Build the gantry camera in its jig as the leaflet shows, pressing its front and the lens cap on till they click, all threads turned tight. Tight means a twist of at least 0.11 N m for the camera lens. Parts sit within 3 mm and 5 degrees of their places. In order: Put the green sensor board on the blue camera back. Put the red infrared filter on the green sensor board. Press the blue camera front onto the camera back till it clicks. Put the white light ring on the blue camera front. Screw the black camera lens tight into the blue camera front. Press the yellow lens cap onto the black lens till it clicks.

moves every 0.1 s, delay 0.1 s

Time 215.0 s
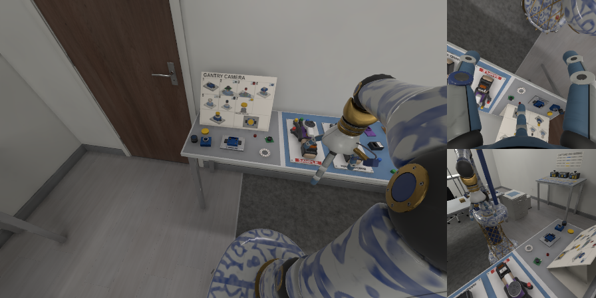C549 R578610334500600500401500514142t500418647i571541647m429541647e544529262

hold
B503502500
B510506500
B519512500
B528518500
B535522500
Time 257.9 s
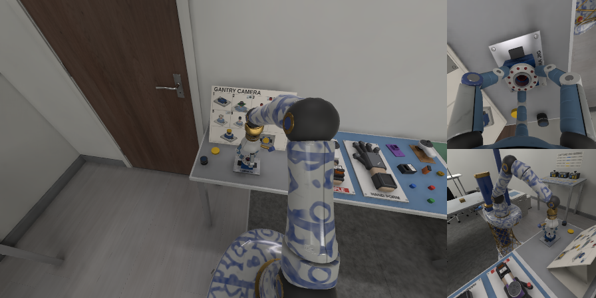C549 R528665380500600500418500442049t500469646i529517646m472517646e540553315

hold
Rt500504499i494497499m506497499
Rt500499500i500499500m501500500
Ri501500500m499500500
Rt500498500i501501500m499501500
Rt500498500i502501500m498501500
Rt500497500i502501500m498501500
Ri502501500
R501500500t500497500i500500499m500500499
Ri499500500
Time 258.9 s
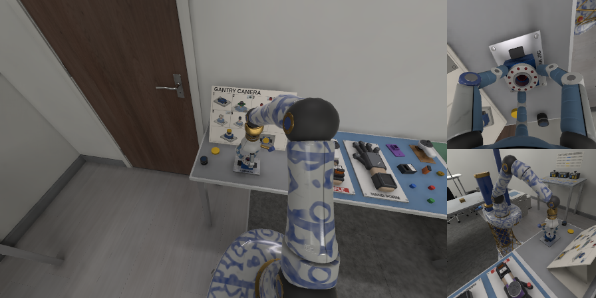C549 R528665380500600500418500442056t500466646i532519646m468519647e540553315

hold
hold
hold
R500493500m500500501
R498485500500499500500e496494494
R489475501500495500500t500499500
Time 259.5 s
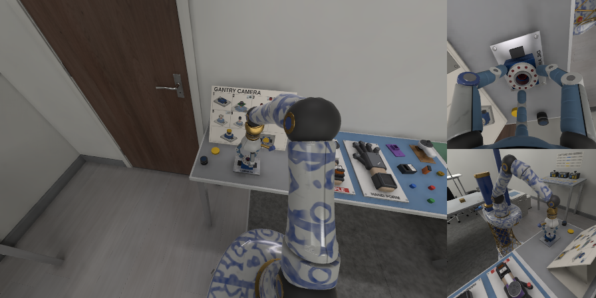C549 R527662380500600500419500442057t500464646i531518646m469519646e539552313

R476469503500490500500i501500500m499500500
R458479505500486500500
R444495507500483500500
R437504508500482500500
R437506508500482500500
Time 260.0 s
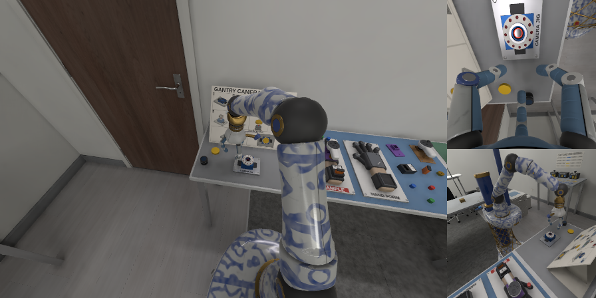C549 R503654383500600500437500422058t500463646i532518646m468519646e530554315

R437507508500482500500
R438508507500482501500
R448512506500485501500
R462515505501490500500
R479516503501495500500
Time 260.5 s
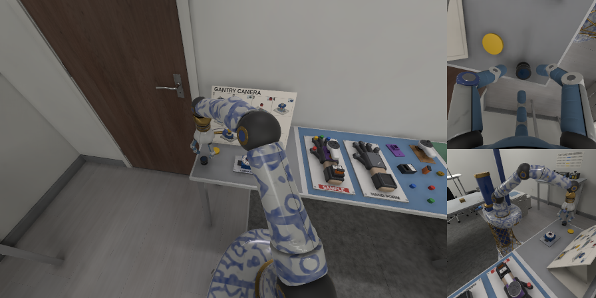C549 R475659386501600499461499408058t500463646i532518646m468519646e518566321

R492513501
R499507500
hold
hold
hold
hold
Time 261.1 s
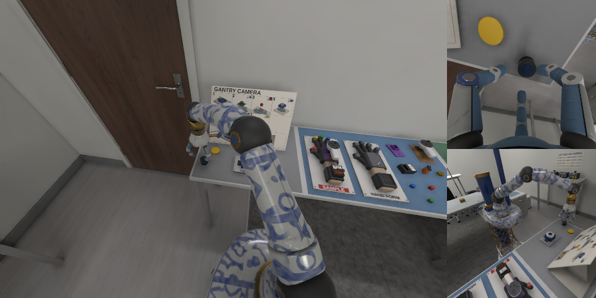C549 R471663386501600500464500407058t500463646i532518646m468519646e514571323

R503503496500500501500t500504500i496498500m504497500
R506507493
R505513494t500504500
R502519495i497498499m503498499
R501516498i499499500m501500500e496504501
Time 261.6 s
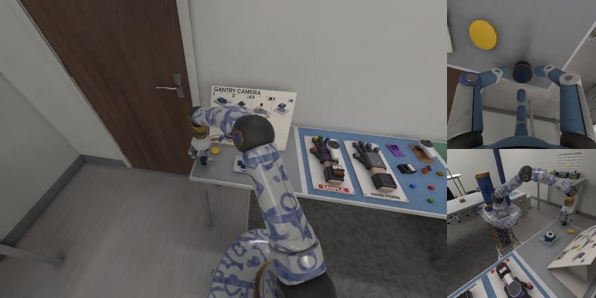C549 R473668384500600500464500407050t500467646i528517646m472516646e515570323

R501509499t500502499i497498499m503498499
R500504500t500501501i500500501m500500501
Rt500503500i497498500m503498500
Rt500506499i493496498m507496498
Rt500499500i501501500m499501500
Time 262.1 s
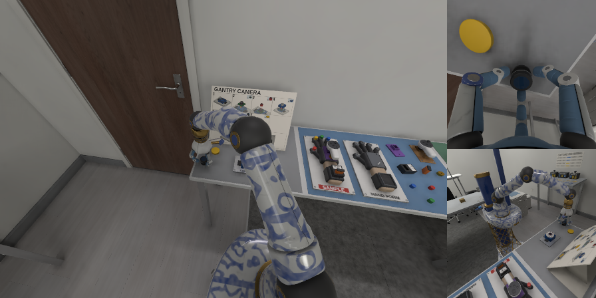C549 R473672384500600500464500407042t500471646i525514646m475514646e514571324

Rt500501501i500500501m501500501
Rt500503501i499499502m502499502
Rt500504500i497498501m503498501
Rt500506500i496497500m504497500
Rt500505500i495497500m505497500
Rt500501500i499499500m502499500
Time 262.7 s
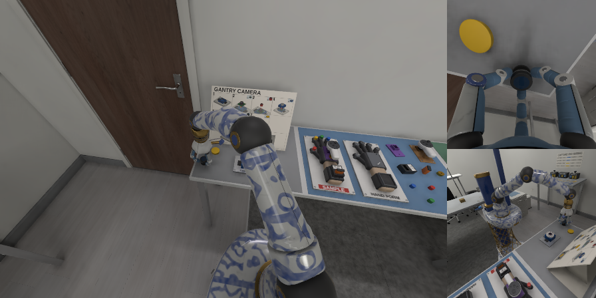C549 R473672384500600500464500407036t500474647i523513647m478513647e514571324

Rt500505497i492495496m509495496
Rt500511495i485491492m516491492
R501499500t500516493i480489489m520488489
R502494499
R505488499500499500500
R516482499500494500500i481490491
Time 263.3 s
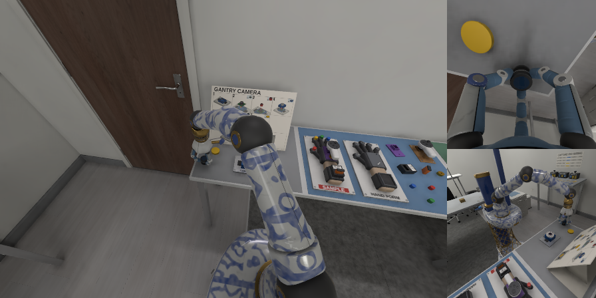C549 R474669384500600500464500407032t500476646i521512646m479512646e515570323

R529478498500489500500
R543478496500485500500
R553481495500483500500
R558483495500482499500
R558483495499482499500
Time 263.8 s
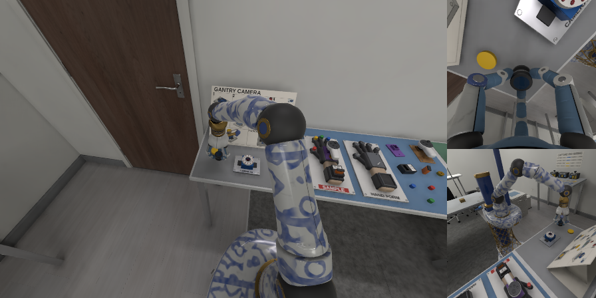C549 R495659382499600500488500401032t500476646i521512646m479512646e528559319

R556484495499482500500
R555486496500483500500
R547493496500487499500
R536501497499491499500e527500497
R520507498499495500500e522505502
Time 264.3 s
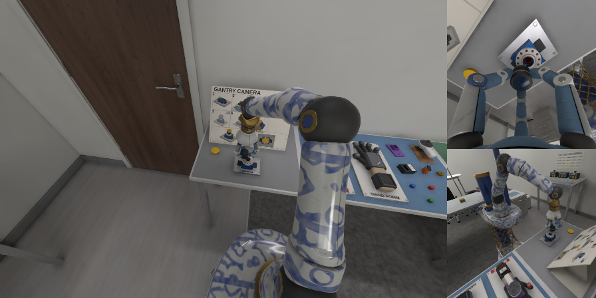C549 R526654380500600500519500402032t500476646i521512646m479512646e550551312

R507509500e510505504
R500506500e503503503
R500502500500500499500
R500500500
hold
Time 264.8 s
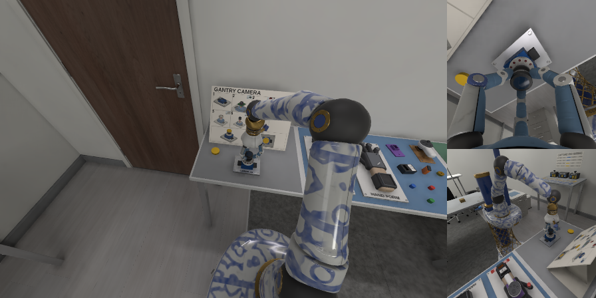C549 R527657380500600500521500402032t500476646i521512646m479512646e552553313

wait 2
R500500500
R499501500e505502501
R499503500e507504502
R500504500e506504502
R500504499
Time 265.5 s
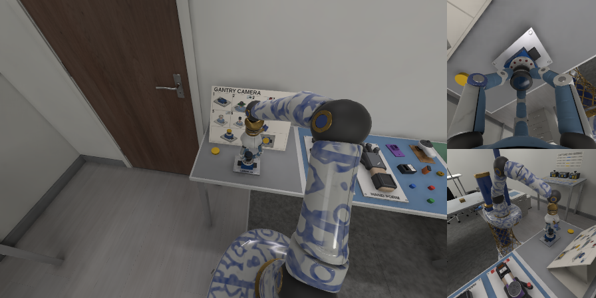C549 R527657380500600500521500402032t500476646i521512646m479512646e554554314

R500503499i482489491m519490490
R499502500
hold
R499500500500500501500
hold
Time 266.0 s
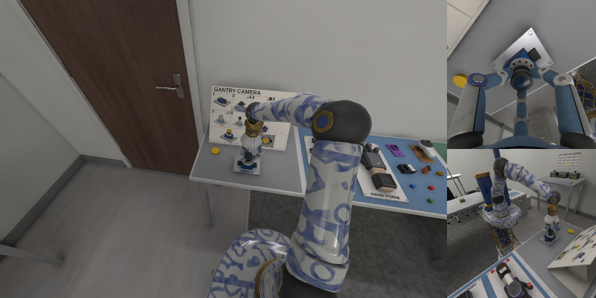C549 R527659380500600500521500402032t500476646i521512646m480512646e554555314

hold
R499501500500525500500
R500501500500549500500
R500501500500557500500
R500501500500558500500
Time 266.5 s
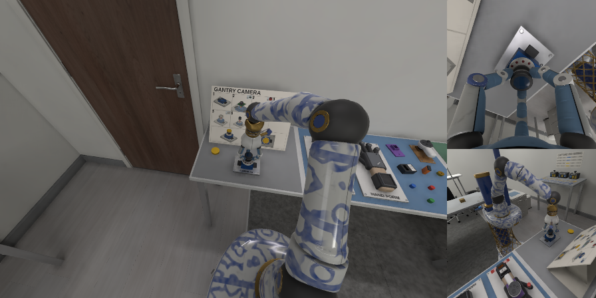C549 R527659380500600500474500404032t500476646i522511646m480512646e550553313

R500501500500558500500
R501501500500558500500
R501501500500558500500
R501501500500559500500
R501501499500559500500i480491491m517489491
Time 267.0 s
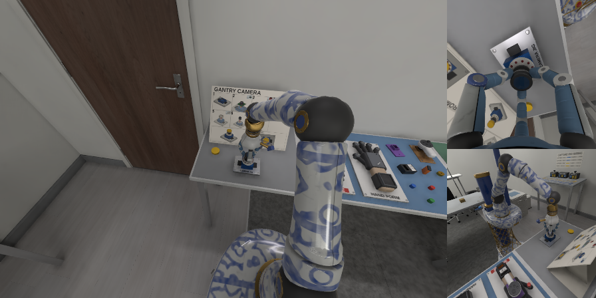C549 R527659380500600501402500480032t500476646i522511646m480512646e541551312

R501501499500558501500
R501501499500558501500
R501501500500558500500
R501501500499558500500
R502501499500558500500
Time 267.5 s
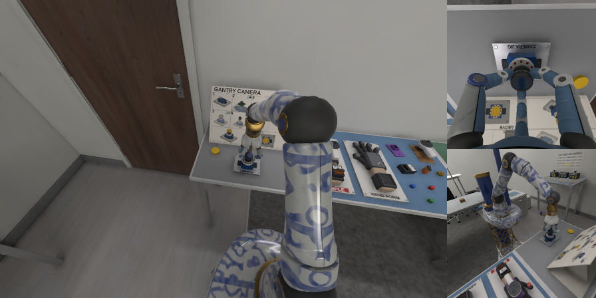C549 R527659380500600500439500579032t500476646i521512646m479512646e533551312

R502501499500558500500e481501498
R501501499500559500500
R501501499500558500500
R502501499499558500500
R502501499499559500500
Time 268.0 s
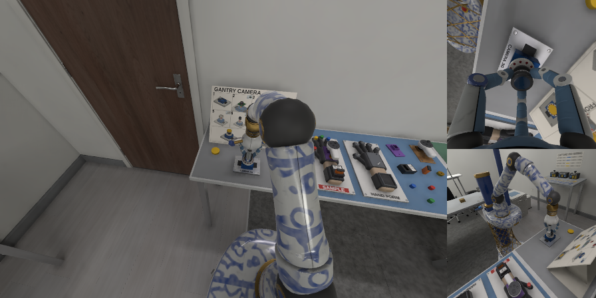C549 R527659380500600500533500594032t500477646i521512646m480513646e526551311

R502501499500558500500
R502501499500558499500
R502501499499559499500
R502501499500558500500
R502501499500558500500
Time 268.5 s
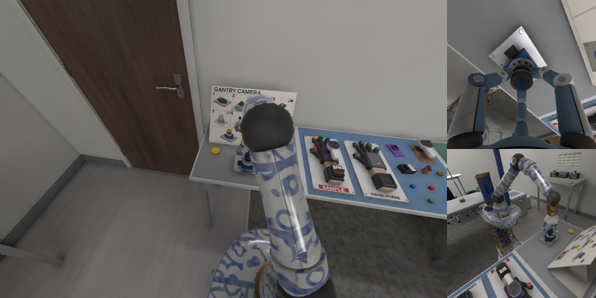C549 R527659380500600500600500501032t500476646i521512646m480512646e516554310

R502501499500558500500
R502501500499558500500
R502501500499559500500
R502501500500559499500e480512500
R503501500500558499500
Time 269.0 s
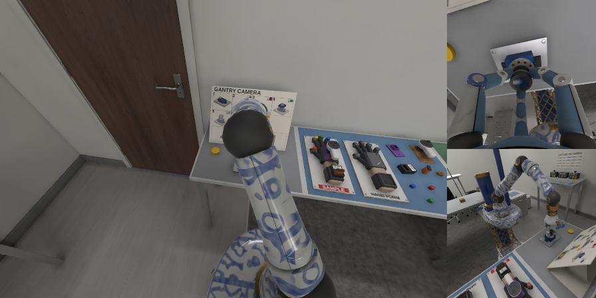C549 R527659380499600500545500411032t500475646i520512646m479511646e507559310

R503501500500554500500
R503501500500533500500
R502501500500512500500i484489491m520490491
hold
hold
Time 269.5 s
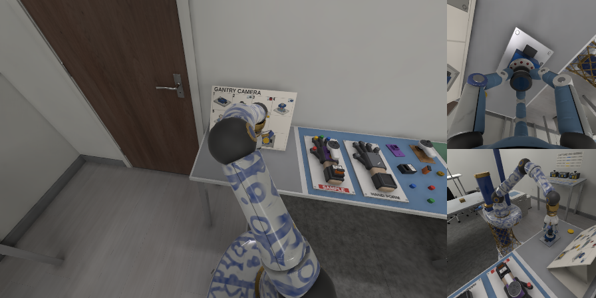C549 R527659380499600501484500401032t500476646i519512646m478511646e503561310

R500500500500500500500
hold
R501500500
Ri483488491m520491490
R500500500
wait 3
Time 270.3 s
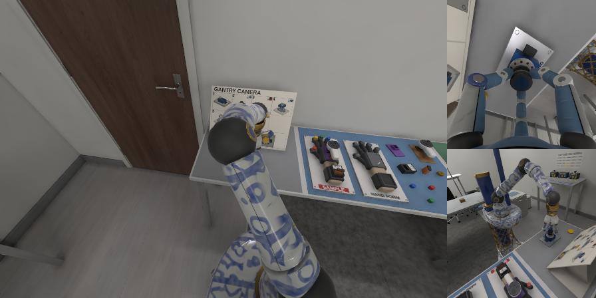C549 R526658380499600501484500401034t500474647i521513647m478512647e502561310

Ri484489492m519491492
Rt500507498i492495497m509496497
Rt500499500i499500500m500500501
Ri501500500m499500500
Rt500498500i501501500m499501500
Ri502501499m499501499
Rt500497499i503501499m497502499
Rt500495500i505503500m495503500
Rt500496500m496503500
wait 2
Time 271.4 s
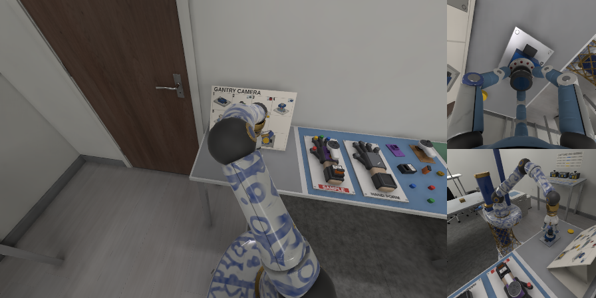C549 R526659380499600501484500401045t500469646i526515646m473515646e502561310

R501500500500484499500
R502500500500460499500
R502500499499447500500
R501500500500443500500
R500500500500442500500
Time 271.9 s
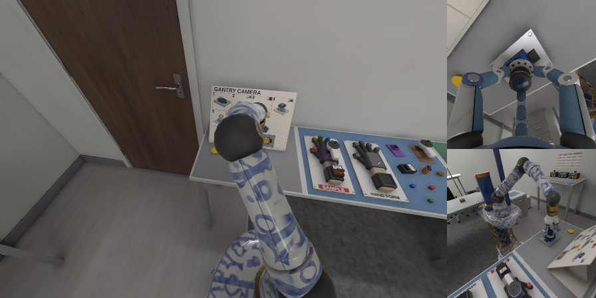C549 R527659380500600500534500406047t500469646i527516646m472516646e507559310

R500499499500442500500
R500499499500442500500
R499499500500443500500
R499500500500443500500
R500500500500442500500
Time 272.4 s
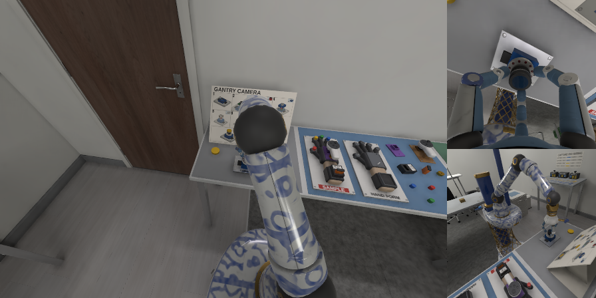C549 R527659380500600500600500499047t500469646i527516646m472516646e518553310

R500499500500443500500e513496501
R500499500500443500500
R499500500499443500500
R500500500499443500500
R500500500500442500500
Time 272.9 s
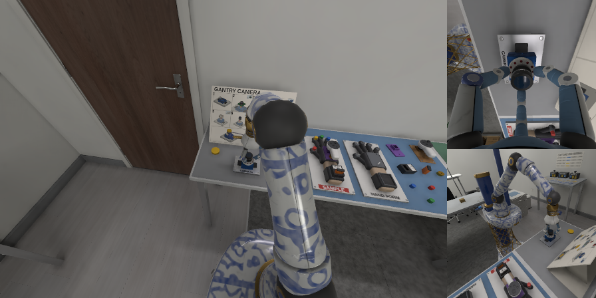C549 R527659380501600500555500584047t500469646i527516646m472516646e524552311

R500500500500442500500
R500500500500443500500
R500499500500443500500
R499499500499443500500
R499500500499443500500
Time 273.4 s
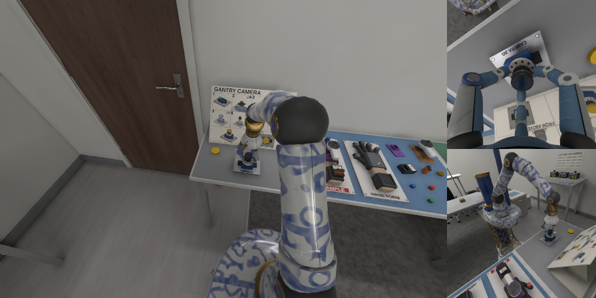C549 R527659380501600501449500586047t500469646i527516646m472516646e533550311

R500500500500442500500
R500500499500442500500e512500500
R500500500500442500500
R499500500500443500500
R500500500500443500500
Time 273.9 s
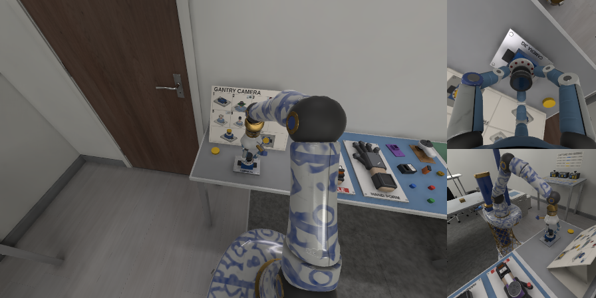C549 R527659380500600500400500493047t500469646i527516646m472516646e541551312

R500500500500442500500
R500499500500442500500
R500499500500443500500
R500500500500443500500
R500500500500443500500
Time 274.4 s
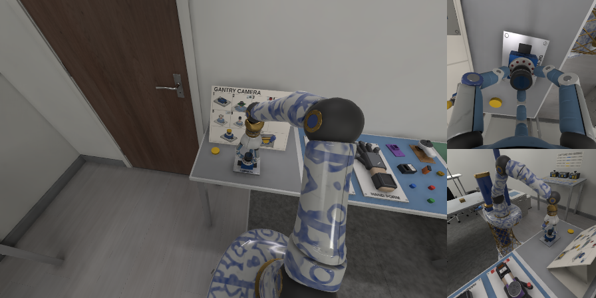C549 R527659380500600500472500404047t500469646i527516646m472516646e552554314

R500500499500458500500
R500500499500481500500
hold
hold
hold
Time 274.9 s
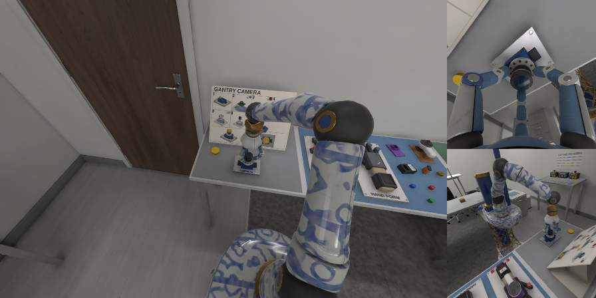C549 R527659379500600500521500402047t500469646i527516646m472516646e555555314

Rt500504500i496497500m504498500
hold
Rt500504500m504498500
Rt500504500i496498500m504498500
Rt500504500i496498500m504498500
Rt500502500i496498500m504498500
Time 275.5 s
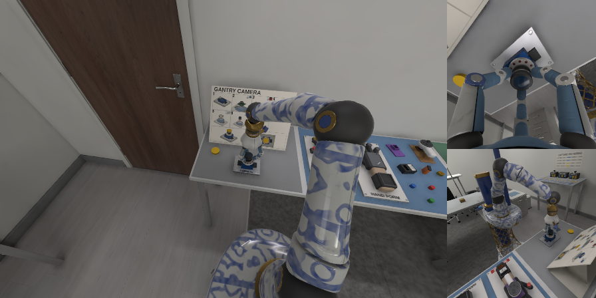C549 R527659379500600500521500402038t500473646i523513646m477514646e555555314

R500500500t500499500i501500500m504498500
Rt500503499i496497499m503498499
Rt500509497i489494496m509495496
Rt500511496i486492494m511493495
R500500500500514500500
R500500500500537500500i488493494
R500500500500550500500i489493495
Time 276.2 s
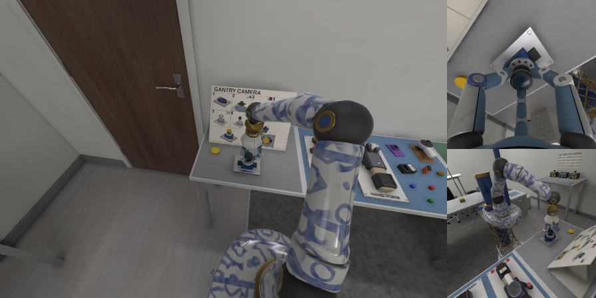C549 R527659380500600500504500400033t500475646i521513647m480512646e553554314

R500500500500554500500t500511496i487492494m512493494
R500500500500554500500t500512495i486491493m514492493
R501500499500554500500t500513495i484490492m516491492
R501500499500554500500m515491492e482496497
R501499499500554500500
